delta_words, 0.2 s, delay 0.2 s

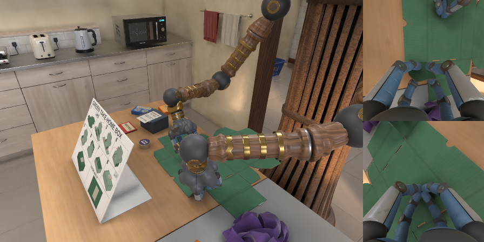R 34 671 837, 29 83 -47, -45 55 70, 2, tips 0 -17 177, 12 -6 177, 0 4 173, -12 -6 177. L 64 629 623, 12 89 43, 15 -45 88, 21, tips 0 20 179, 21 0 179, 0 -21 179, -27 0 180. Base. Camera 1487, -1 50 87, 100 1 0

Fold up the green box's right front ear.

R right 1 down 10 near 1 tipaway 0 open 3t500502499i500505500m499505503r501506500 L left 12 up 7 away 15 tipnear 2 cw 3 tipright 13 close 9t500491500i491500500m500501500r501501500 B500500500
